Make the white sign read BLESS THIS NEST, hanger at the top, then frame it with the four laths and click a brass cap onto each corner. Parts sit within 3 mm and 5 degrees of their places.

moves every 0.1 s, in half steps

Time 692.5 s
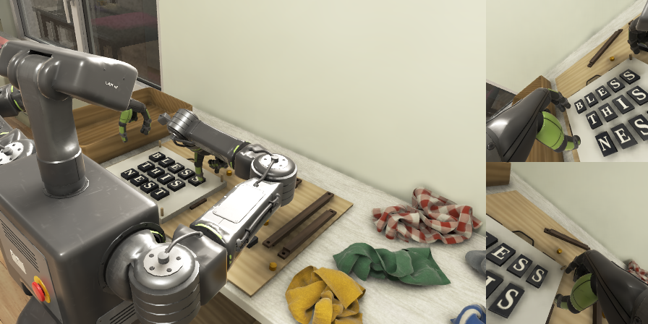C531 R484659493498600501567501575030t515516624i515577626m506543574r490540566l478539559e522613418 L428644522500600500440500420053t515488625i523421626m506420626r490459566l478461559e342612483

R579484429 L604518514502490499500t500491500i500505500m500505500
R578482427 L602520513502490499500t500492500i500506500m500505500
R578482427 L600516514502492499500t500498499m500503499e593468546
R579482429 L602516513502492499500t500497500m500503500
R579482429 L602514513502490499500t500496499i500502499m500502499
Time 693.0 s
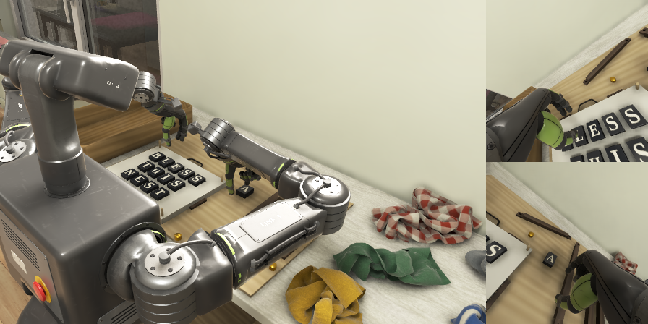C531 R506655474498600501567501575030t515516624i515577626m506543574r490540566l478539559e543611398 L457650527500600500447500415034t515479624i523430626m506429625r490459566l478461559e368603498

R579482429 L604518513499490498500t501490499i500504499m500504499r500500498l501500498
R579484429 L603518515499490498500t500499500i500499500m501500500r500500501l500500501
R576482428 L603518515502490499500m500499501l500500501
R576482428 L602516513502492499500e613496504
R578482427 L604516513502492499500
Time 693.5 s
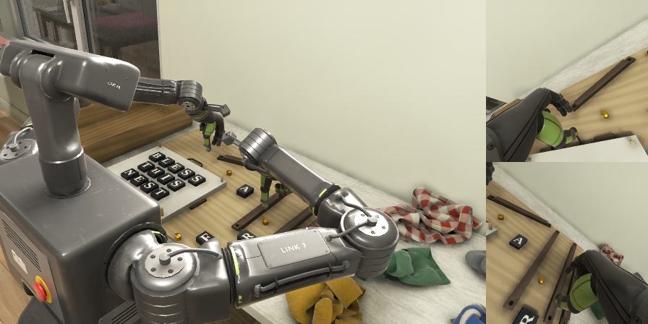C531 R528651455498600501567501575030t515516624i515577626m506543574r490540566l478539559e555610372 L485655531500600499455499411031t515476624i523430625m506430625r490459566l478461560e398601502

R579482429 L603516515502490499500t500501500
R579484429499500498500 L603518515502490499500
R577484430 L598518515502492499500
R577482430 L577522512502494499500
R577482430 L551528509501496497500
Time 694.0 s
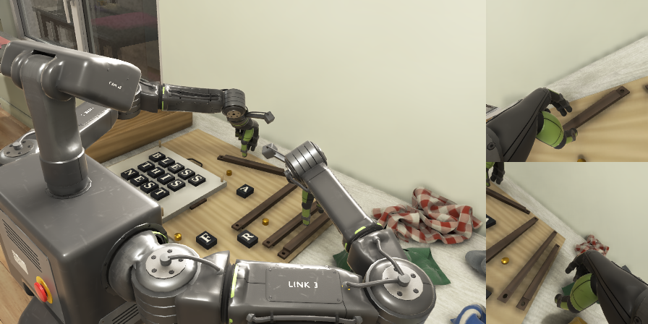C531 R550647436499600501566500575030t515516624i515577626m506543574r490540566l478539559e557611344 L512661535500600499462499407032t515476624i523429625m506430626r490459566l478461560e427606496

R575482429498500501500 L522526505
R575482431 L504520503500498500500
R575482431 L496510502
R574484431
R568484439 L497498499
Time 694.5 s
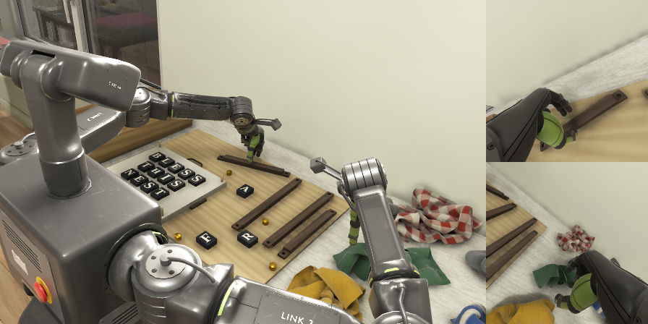C531 R571643417498600500566501575030t515516624i515577626m506543574r490540566l478539559e552612324 L516666536500600499464499407032t515476624i523429625m506430626r490459566l478461560e432610494

R559486447
R540490463499502498500
R523492478
R506494490
hold
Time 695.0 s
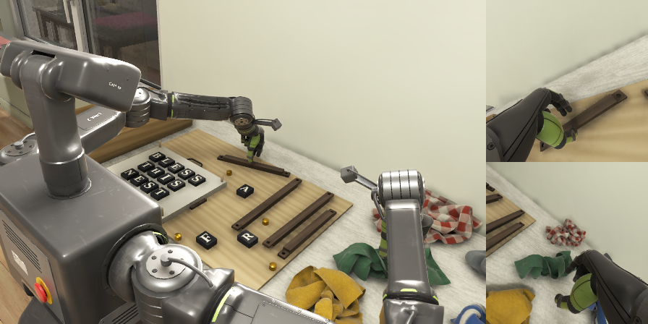C531 R582641408499600500567501574030t515516624i515577626m506543574r490540566l478539559e549613318 L516666536500600499464499407032t515476624i523429625m506430626r490459566l478461560e432610495

hold
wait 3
R496496502 L496498502
R495496503 L495498503
hold
R496498502
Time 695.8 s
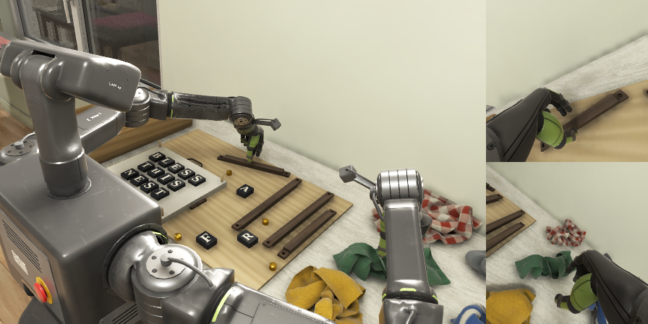C531 R581641408499600500567501574030t515516624i515577626m506543574r490540566l478539559e549613318 L515666536500600499464499407032t515476624i523429625m506430626r490459566l478461560e432610495

hold
L497500499
L498506496
L499514494501500497500e504502500
L500522496
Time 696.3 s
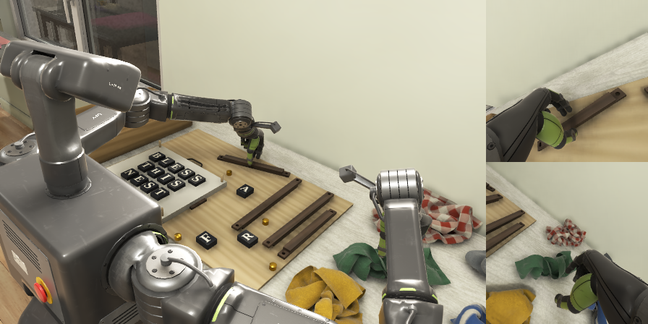C531 R581641408499600500567501574030t515516624i515577626m506543574r490540566l478539559e550613318 L516668536501600499464500407032t515476624i523429625m506430626r490459566l478461560e432610495

L499524498t500496500i500505500m500505500
L497520499t500495500
L496510500i500505500m500506500
Lt500496500i500505500m500506500
L497498499t500496500i500505500m500506500
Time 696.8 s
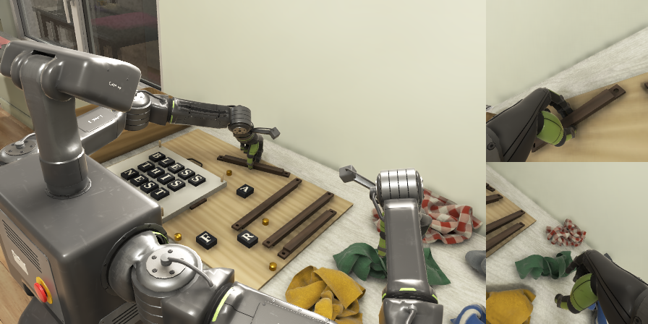C531 R581641408499600500567501574030t515516624i515577626m506543574r490540566l478539559e550613318 L516672536501600499464500407020t515471624i523436626m506437626r490459566l478461560e432612495

Li500505500m500506500
Lt500500499i500501500m500502499
Lt500495498i500502499m500503498r500500499l501500499
L498490501t501490497i500503498m500504497r500500497l501500497
L498478501t501487497i499505499m500505498
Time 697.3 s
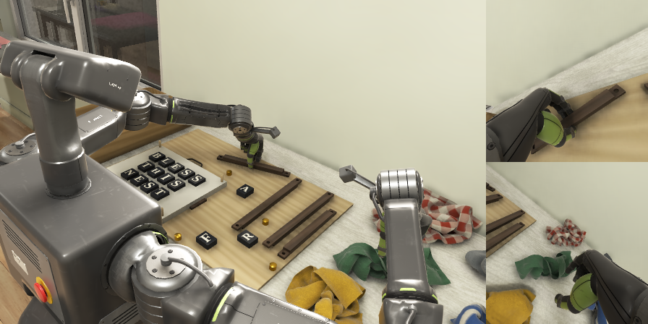C531 R581641408499600500567501574030t515516624i515577626m506543574r490540566l478539559e550613318 L516671536501600499464500407018t515471624i524438625m506439625r490459565l479461558e432612495

L497458499i499505499r500500497
L496444500500502500500r500500497l501500497
L492444493500508500500m500506497
L486452485500516500500r500500497
L477470475500526500500r500500497l500500498e457478516
